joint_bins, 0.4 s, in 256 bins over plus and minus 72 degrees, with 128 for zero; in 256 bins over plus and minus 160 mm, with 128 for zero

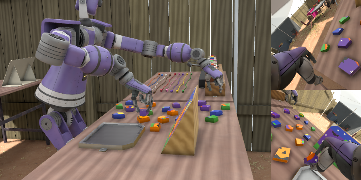R joints 103 73 -108 137 31 -58 73, 401 -210 929, 1 0 -100, 99 16 1, 18, tips 14 24 124, 15 68 125, 6 45 63, -10 42 56. L joints 90 32 -69 48 79 -47 -31, 695 256 916, 10 15 -98, -80 59 1, 34, tips 15 -13 124, 15 -80 126, 6 -44 75, -10 -40 66. Torso joints 469. Base. Camera 696 -1351 1252, -27 94 -20, 96 26 -6

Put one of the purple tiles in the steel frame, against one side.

122 170 129 131 138 155 94 6 128 128 128 128 128 128 128 128 128 128 128 128 122 139 122 161 104 131 162 91 128 128 128 128 128 128 128 128 128 128 128 128 128 128 128 128
